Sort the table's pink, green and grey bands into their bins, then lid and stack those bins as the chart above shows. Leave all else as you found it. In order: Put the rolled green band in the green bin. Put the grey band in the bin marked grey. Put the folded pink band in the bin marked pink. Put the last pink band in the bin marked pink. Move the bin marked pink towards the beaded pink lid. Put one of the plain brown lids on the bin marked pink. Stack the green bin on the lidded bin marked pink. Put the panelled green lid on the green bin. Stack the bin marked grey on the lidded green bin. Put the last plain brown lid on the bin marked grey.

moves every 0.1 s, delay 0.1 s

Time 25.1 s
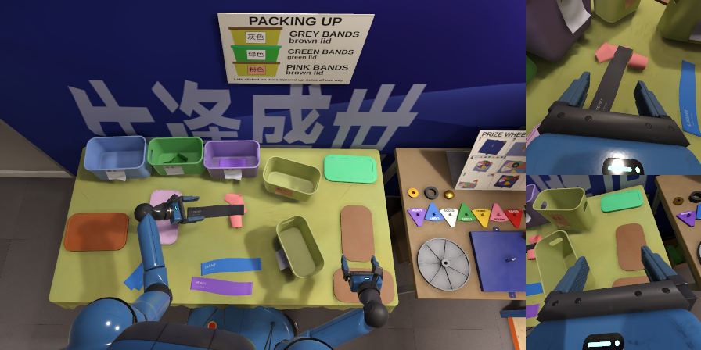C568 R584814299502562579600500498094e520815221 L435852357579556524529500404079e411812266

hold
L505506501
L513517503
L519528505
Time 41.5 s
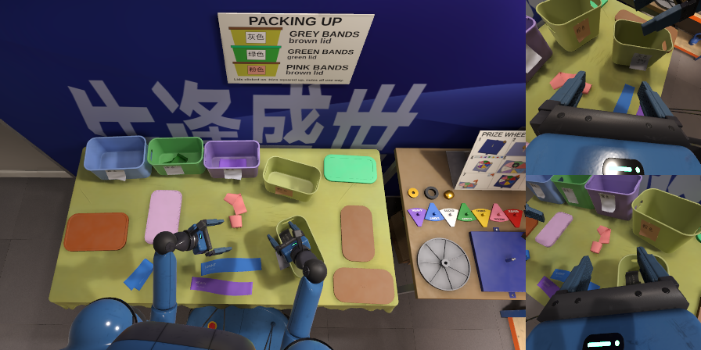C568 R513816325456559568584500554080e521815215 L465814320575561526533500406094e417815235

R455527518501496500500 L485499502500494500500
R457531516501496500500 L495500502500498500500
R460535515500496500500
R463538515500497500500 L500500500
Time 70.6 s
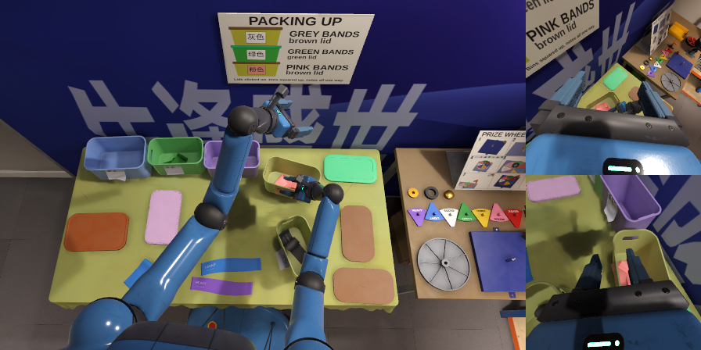C568 R521823371433564538530476592046e538799273 L527722387567561542553500415094e463748319

hold
L500499499
hold
R500499499 L500499498
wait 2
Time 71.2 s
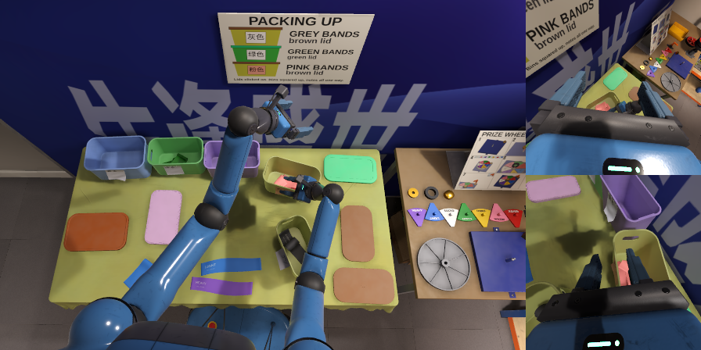C568 R521823371433564538530476592046e538799273 L528722386567561542553500415094e463748319

hold
R501511503
R502523506500500499500
R503528507
R503528507
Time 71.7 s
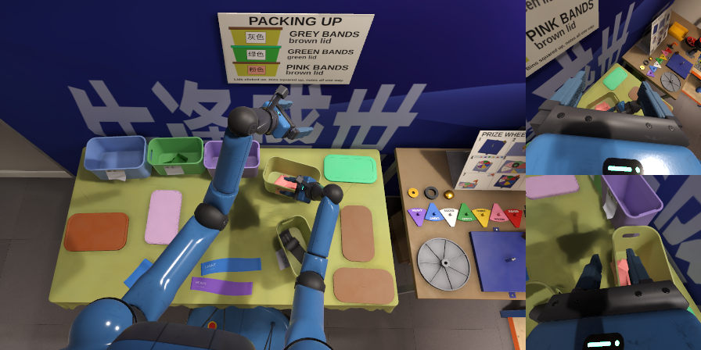C568 R522828372433564538530476593046e538798274 L528722386567561542553500415094e463748319

R502525506
R501520504
R501511502
hold
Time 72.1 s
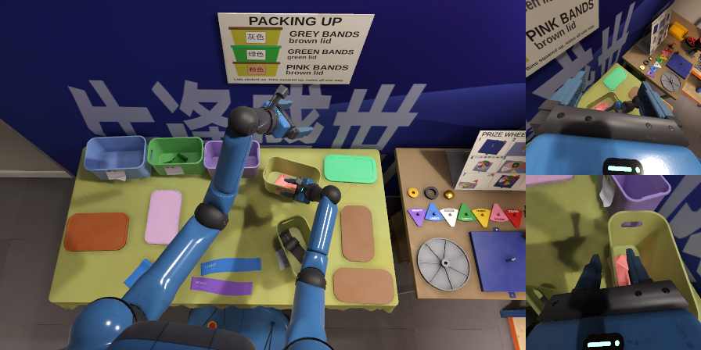C568 R523839375433564538529476593046e539796276 L528722386567561542553500415094e463748319

hold
hold
R500500499500500500492
hold
hold
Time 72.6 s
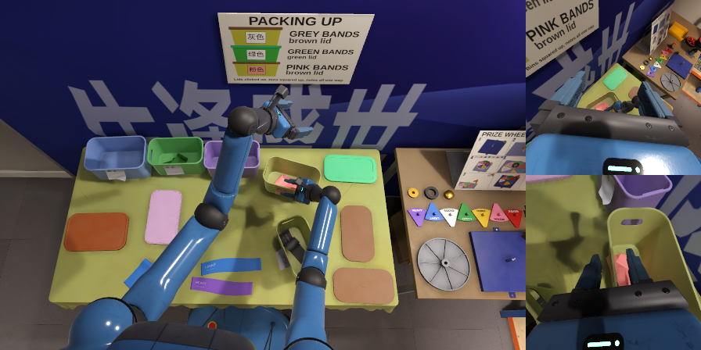C568 R523840375433564538530476592046e539796276 L528722386567561542553500415094e463748319

R500499500500500500492
hold
R500499500500500500492
hold
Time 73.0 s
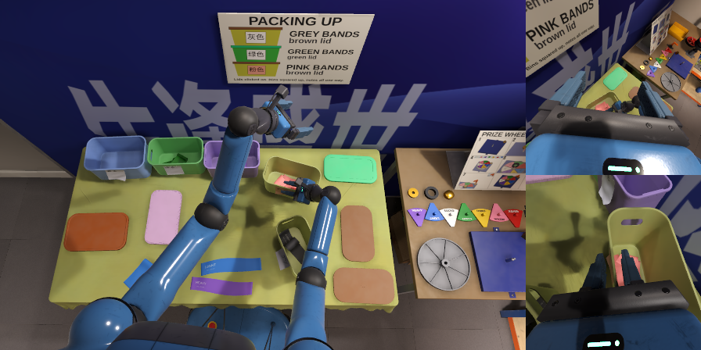C568 R523840375433564538530476592030e539796276 L528722386567561542553500415094e463748319

R500500500500500500492
hold
R499500500500500500494
hold
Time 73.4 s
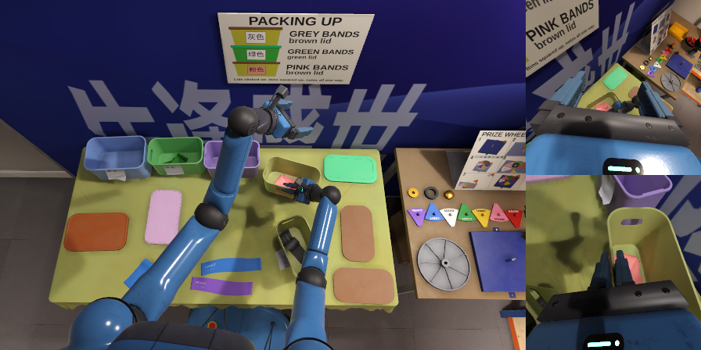C568 R523840375433564538530476592014e539796277 L528722386567561542553500415094e463748319

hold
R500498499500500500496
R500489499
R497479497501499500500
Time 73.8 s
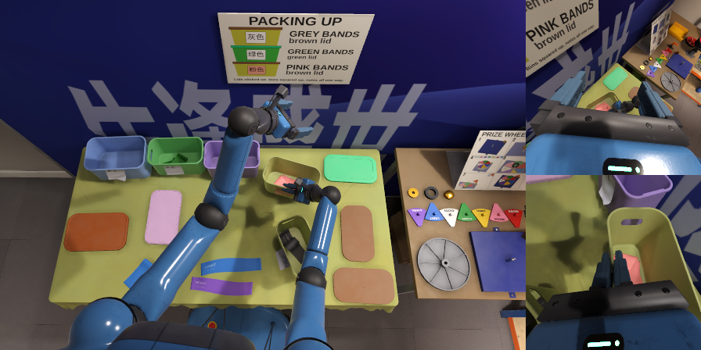C568 R523840375433564538530477593010e539796276 L528722386567561542553500415094e463748319

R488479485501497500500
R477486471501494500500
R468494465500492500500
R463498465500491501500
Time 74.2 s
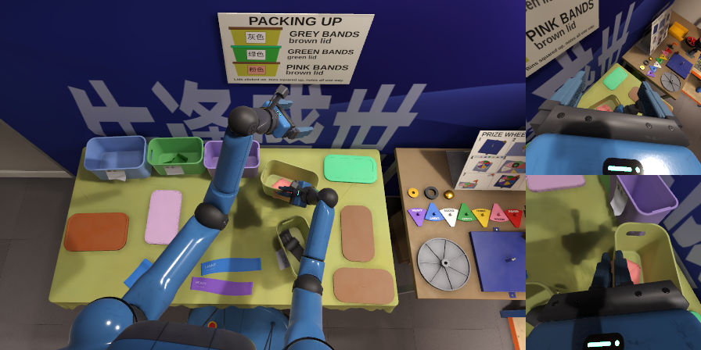C568 R518833369432564535525475594011e536801271 L528722386567561542553500415094e463748319

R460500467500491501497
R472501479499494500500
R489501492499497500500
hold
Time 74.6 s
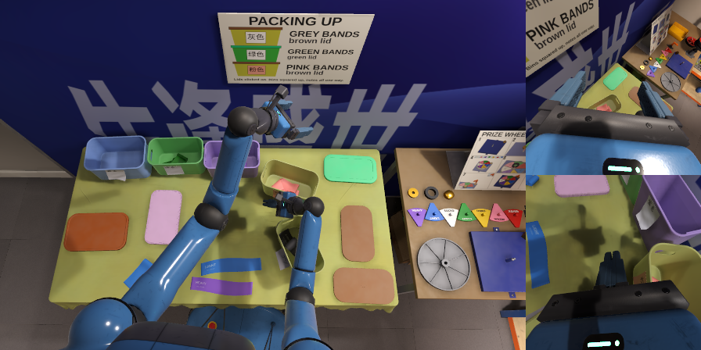C568 R502832356428564527514476596000e530806262 L527722386567561542553500415094e463748319

hold
R509495506500503500540
R519489513500507500540
R527484519500510500540
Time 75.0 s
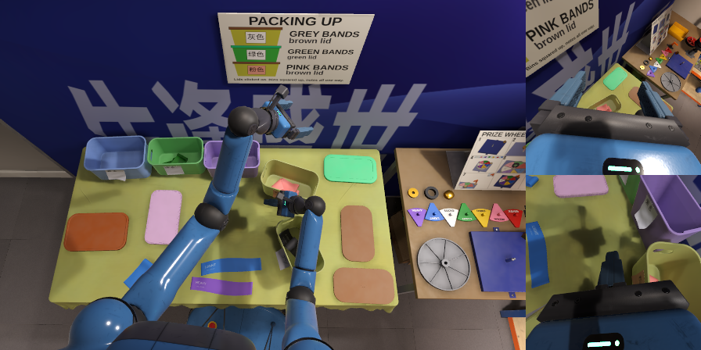C568 R505831357429564529517476596000e531806263 L528722386567561542553500415094e463748319

R531482522500511500540
R527484519500510500532
R520488514500507501500
R511494507501504500500
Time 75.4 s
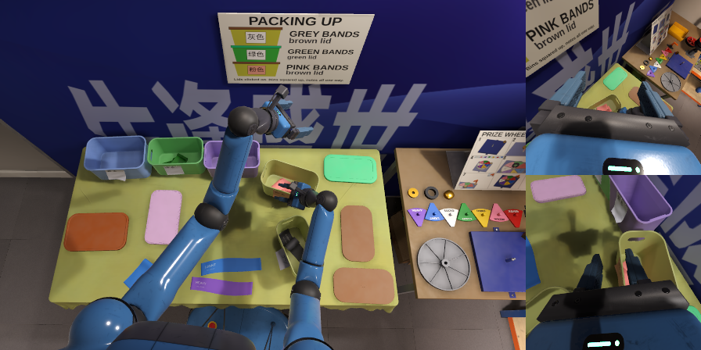C568 R516825365433564538530476592042e535803267 L528722386567561542553500415094e463748319

hold
R500500500500500500500
hold
hold
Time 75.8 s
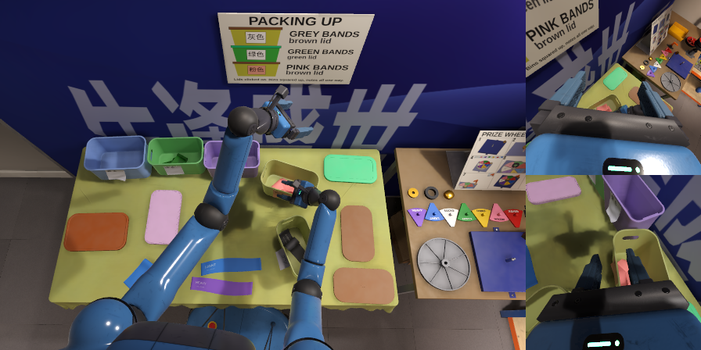C568 R519823367434564540533476591045e536802268 L527722386567561542553500415094e463748319

R500511503
R500523505
R501528506
R502528507
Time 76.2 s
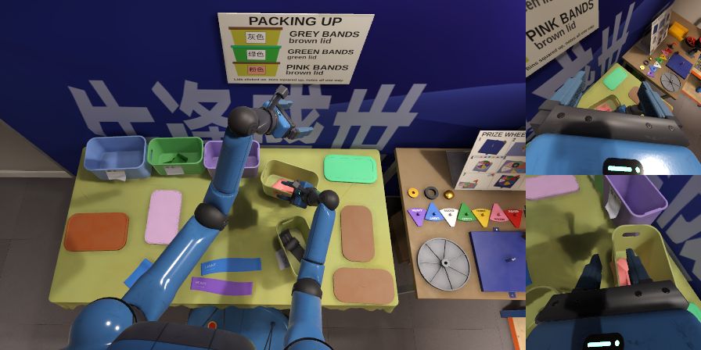C568 R519830369434563540533476591045e536802269 L528722386567561542553500415094e463748319

R502525506
R502520505
R501511503
hold
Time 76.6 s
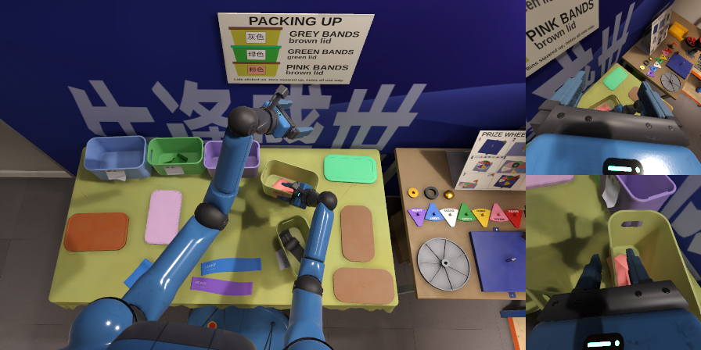C568 R520840371434563540533476591045e537801271 L528722386567561542553500415094e463748319

hold
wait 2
R500500499500501500492
hold
hold
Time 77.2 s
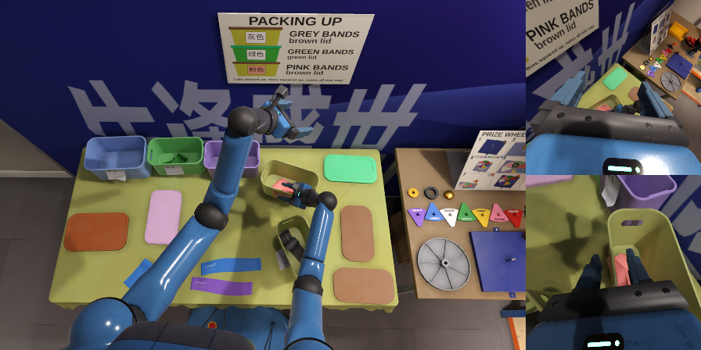C568 R520840371434564541533476591045e536801270 L528722386567561542553500415094e463748319

hold
R500499500500499500492
hold
R500499500500500500492
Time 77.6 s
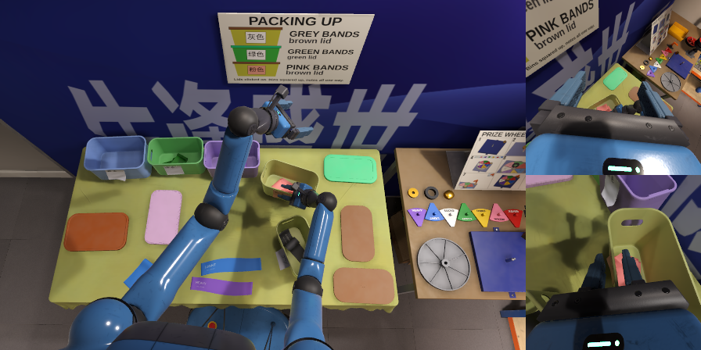C568 R520840371434564541533476591032e537801270 L528722386567561542553500415094e463748319

hold
R500500500500500500492
hold
R500499500500500500493
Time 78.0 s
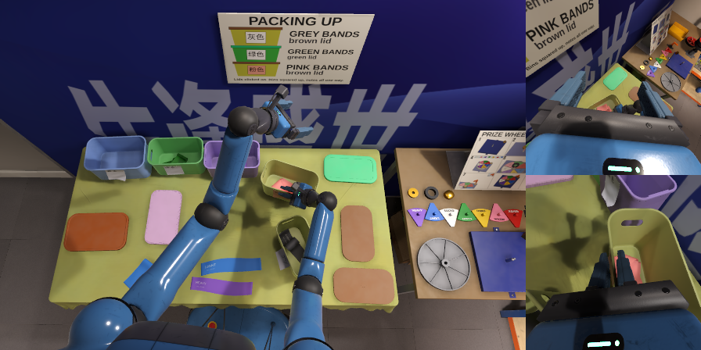C568 R520840371434564540533476591016e537801271 L528722386567561542553500415094e463748319

hold
R500500500500500500496
hold
R500500499500500500496
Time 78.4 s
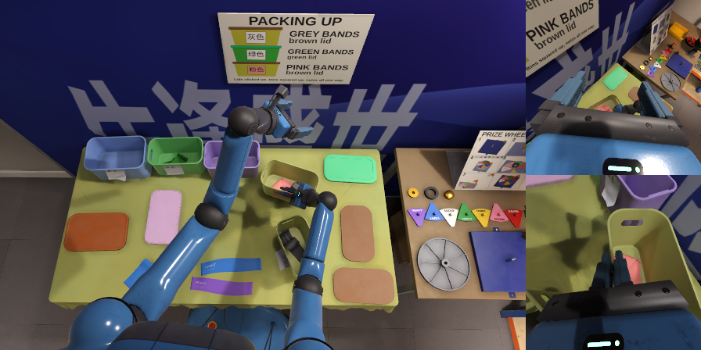C568 R520840371434564540533476591010e537801271 L528722386567561542553500415094e463748319

hold
R500494500
R499484500
R492479494501498500500
R479483484501495500500
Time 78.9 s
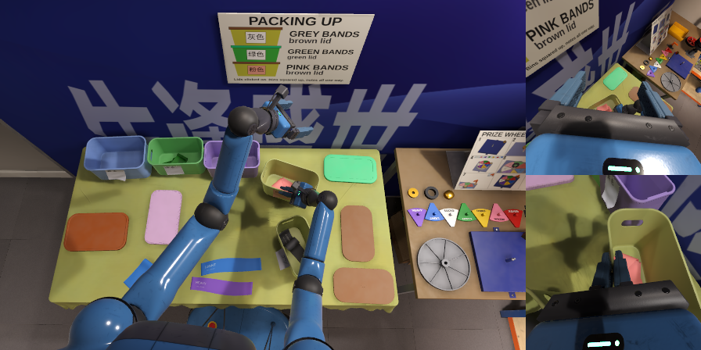C568 R520839371434564540533477591010e537801271 L528722386567561542553500415094e463748319

R469490477501493500500
R463494474501491500500
R460498472500491500500
R460499472500491500500
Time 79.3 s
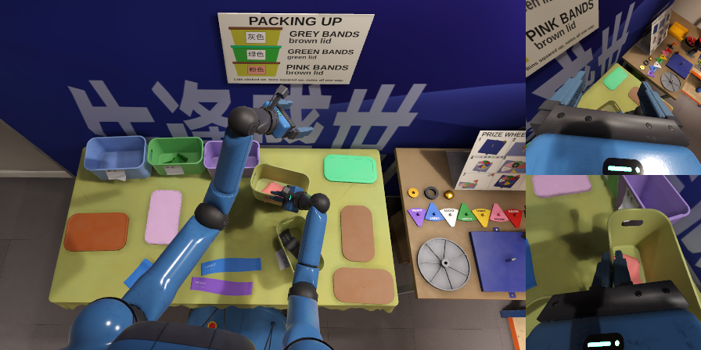C568 R508832362431564534524476594010e532805265 L528722386567561542553500415094e463748319

R461499472500490500500
R461499472500490500500
R461499472501491501500
R461499472501491501500
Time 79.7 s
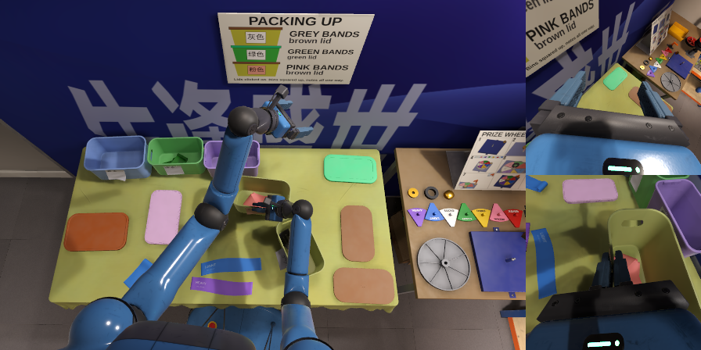C568 R492832352427564525512476596010e526808258 L528722386567561542553500415094e463748319

R461499472500490500500
R461498472500490500500
R461498473500491500500
R461499474500491500500
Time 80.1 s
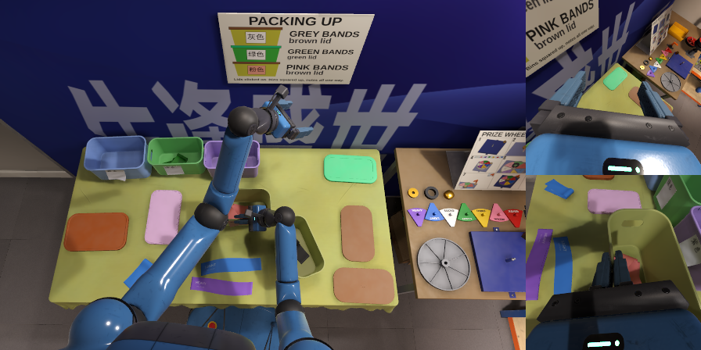C568 R473832338424564513496476597010e522811252 L528722386567561542553500415094e463748319

R461499474501491501500
R462499474501491501500
R466499476500492500500
R473499481500493500500
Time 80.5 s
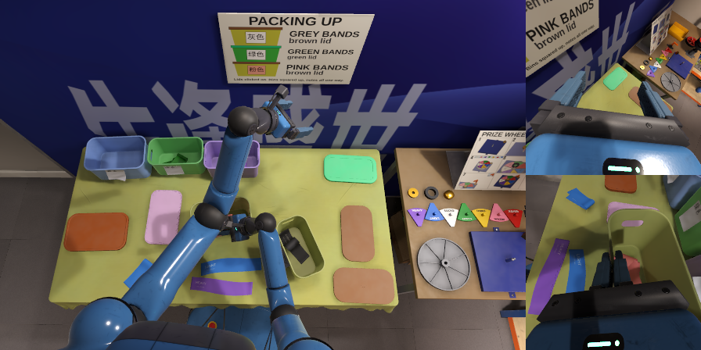C568 R455832326423564503483476596010e518811249 L528722386567561542553500415094e463748319

R483499488
R493499495500498501500
hold
R501499500501500500500
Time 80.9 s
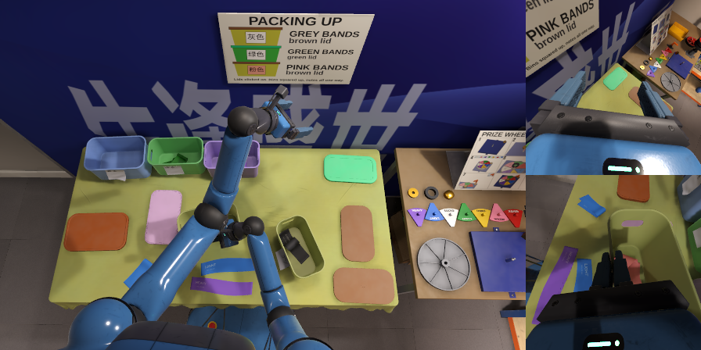C568 R447832321423564497477476594010e516812248 L527722386567561542553500415094e463748319

hold
hold
hold
R500510500500499501500
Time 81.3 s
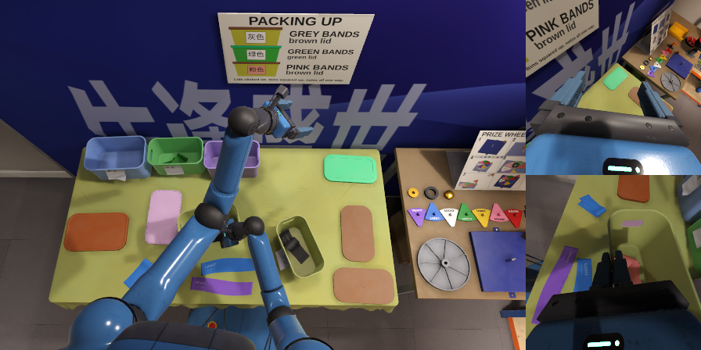C568 R447832321423564497477476594010e516812248 L528722386567561542553500415094e463748319

R500520501500498501500
R500519501500498501500
R500513500
R500507500
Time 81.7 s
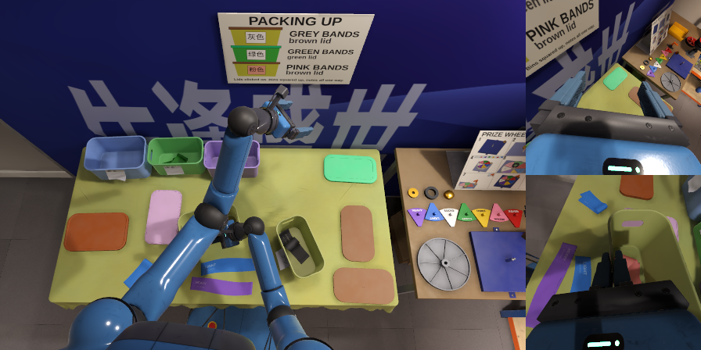C568 R447838321422563495475476594010e516812248 L527722386567561542553500415094e463748319

R500502499
hold
hold
R500502500499500499535
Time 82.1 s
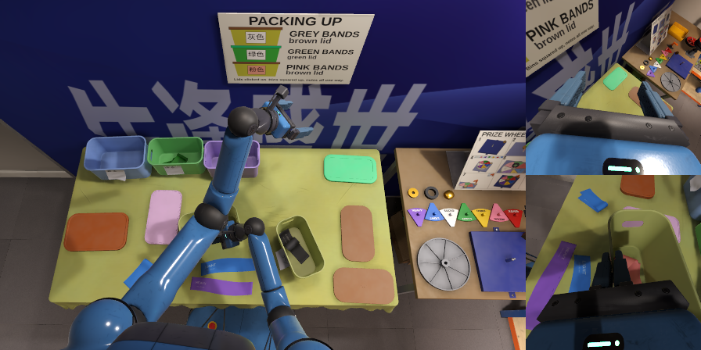C568 R447840321422562495474476594010e516812248 L528722386567561542553500415094e463748319

hold
hold
hold
hold
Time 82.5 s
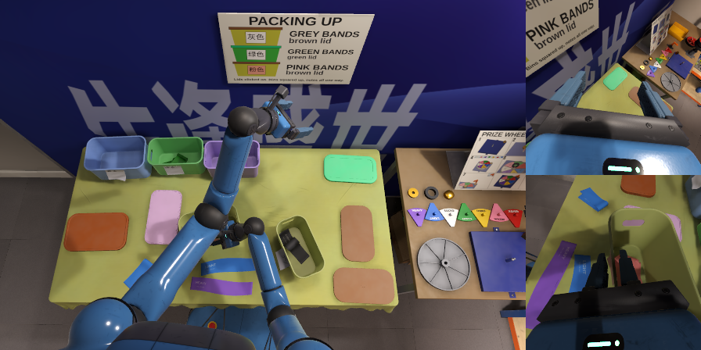C568 R447841321423563494474477594031e516812248 L528722386567561542553500415094e463748319

hold
R500498499
R501490498
R501480495
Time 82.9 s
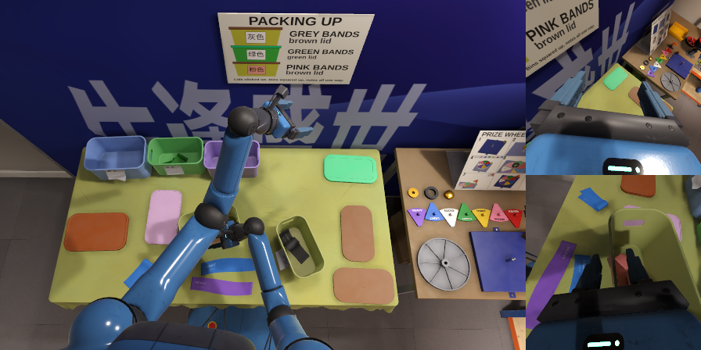C568 R447841321423563494474477594045e516812248 L528722386567561542553500415094e463748319

R502472493500501500500
R502468492
R502471493501501500500
R501477494501502499500
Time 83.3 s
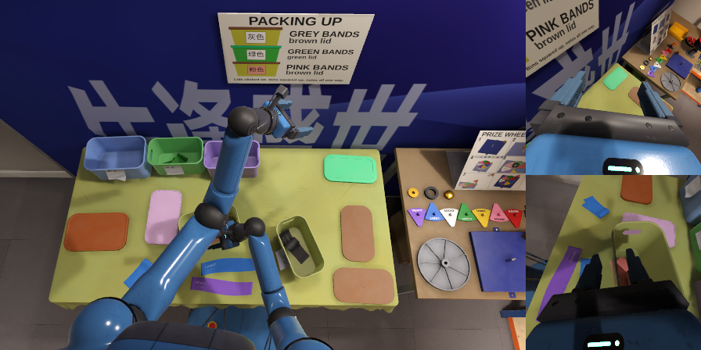C568 R448831319423563495475477594045e516812247 L528722386567561542553500415094e463748319

R500487496
R500496499
hold
hold
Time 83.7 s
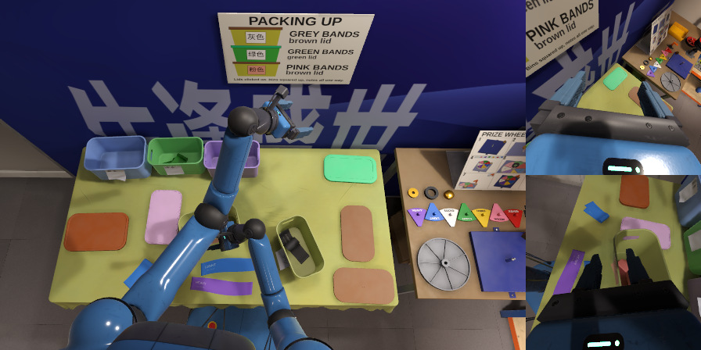C568 R448823316423564497477476594045e516812246 L528722386567561542553500415094e463748319

hold
B503494496
B507484489
B513471482
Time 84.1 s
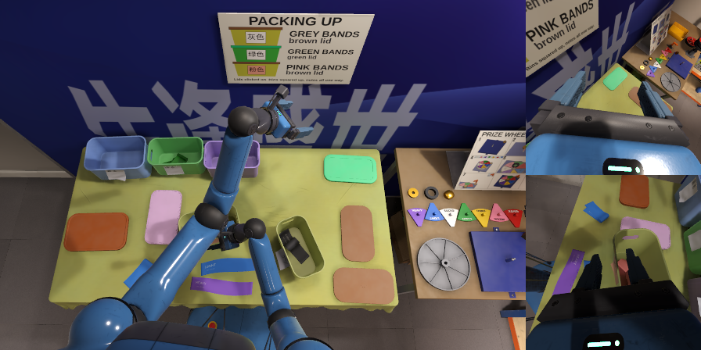C568 R449823317423564498477476594045e517812246 L528722386567561542553500415094e464748319

B517461476
B521452471
B523446467
B524443464
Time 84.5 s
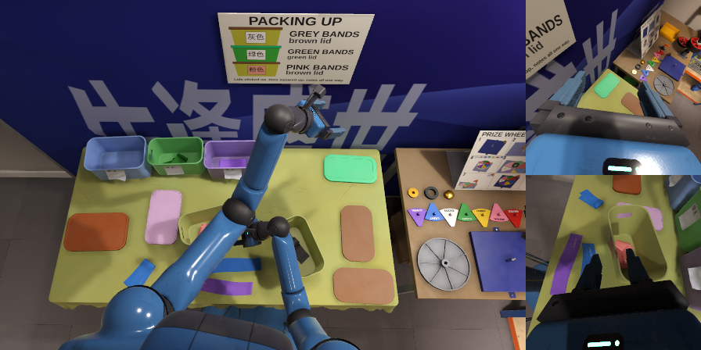C568 R473823322423564503484476596045e536812246 L557722385570561537547500412094e488748323

B524443463
B523445465
B521448467
B519454471
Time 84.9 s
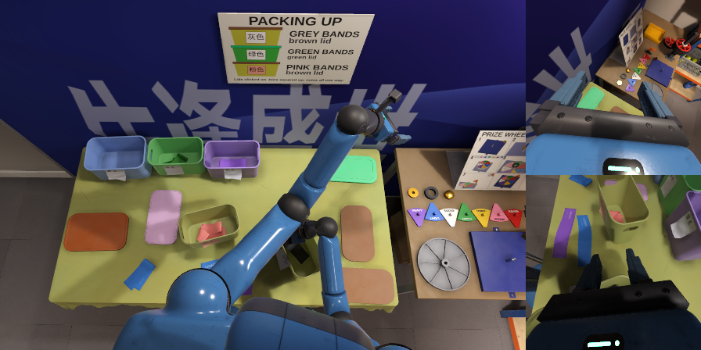C568 R508823325424564511493476597045e566812244 L598722380573561530538500407094e527748325

B516463476
B512473482
B507484489
hold
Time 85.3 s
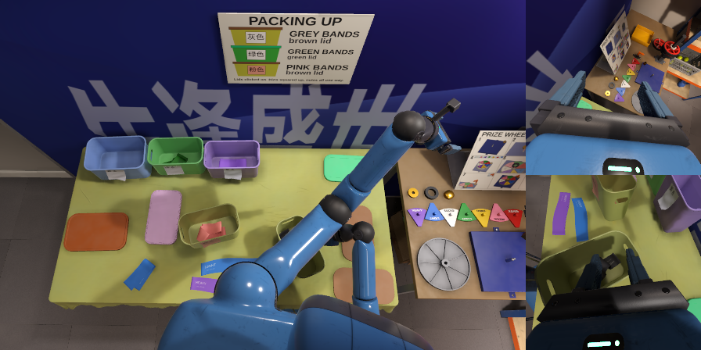C568 R541823325425563517502476597045e586812239 L636722371575562523530500404094e554748323

hold
hold
hold
hold
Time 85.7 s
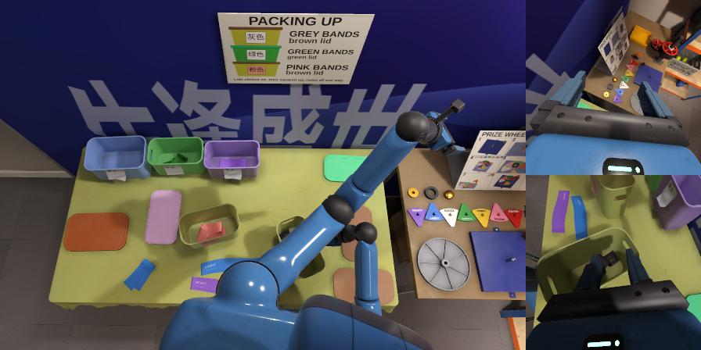C568 R541823325425564518502476597045e588812239 L635721371576561523529500404094e555748323

hold
hold
hold
hold
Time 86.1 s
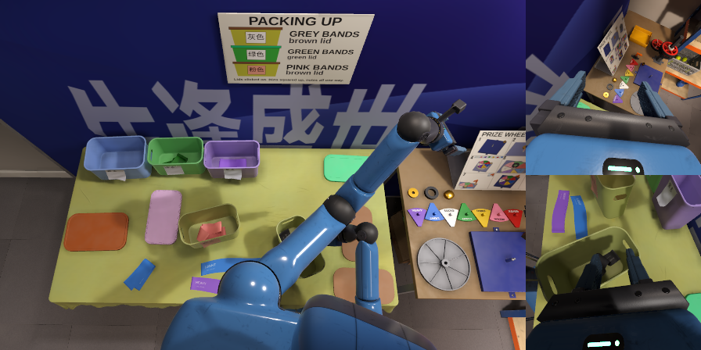C568 R542823325425564518502476597045e588812239 L637722371575562523529500404094e556748323

hold
R510504501499505501460 L495512496500503500460
R521509502499510501460 L491527492500507500460
R529513503498513501460 L487539489500510500460
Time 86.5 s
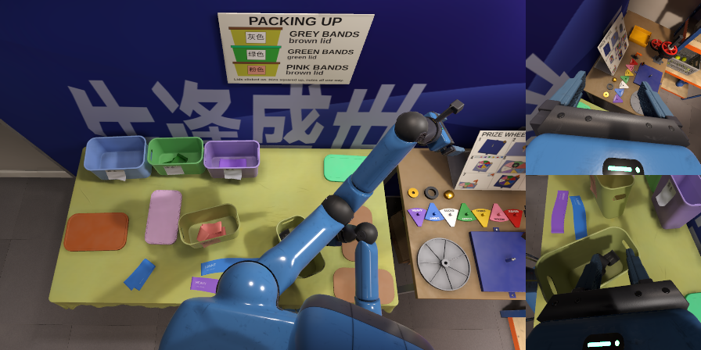C568 R541823325425564518503476597045e588812238 L635722371576561523529500404094e555750323

R534514505497516502500 L483544487500511501500
R536516505497517502461 L481547487500512501460
R536516505497518502500 L481547487500513500460
R536516505497518502500 L481547486500513500460
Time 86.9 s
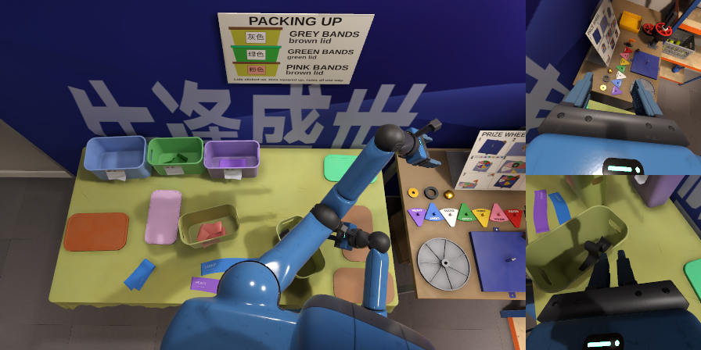C568 R557830327430563534528481594011e590814230 L628742365578562509512501401063e547767321

R537516504498517501500 L481547486500512501460
R537516504498517501500 L481547486500512501466
R537517504497518502500 L481547486500512501500
R537517504497518502500 L481547487500512501500
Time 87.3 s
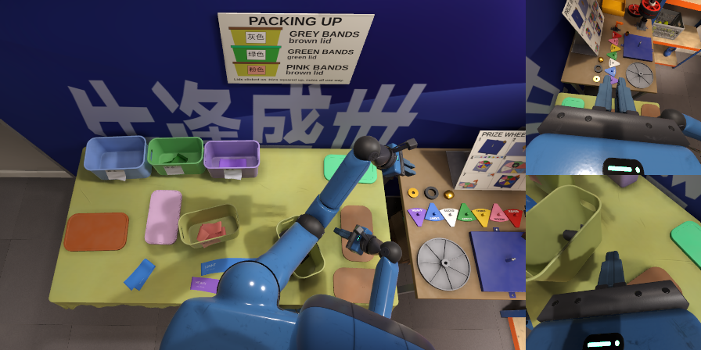C568 R571836329438562547549484586000e591815224 L621761360578562497495501400012e537782317

R537516504497517501500 L481547487500512500500
R538516504497517501500 L480547487500513500500
R538516503497518502500 L480547487500513501500
R538516503498518502500 L481547487500512501500
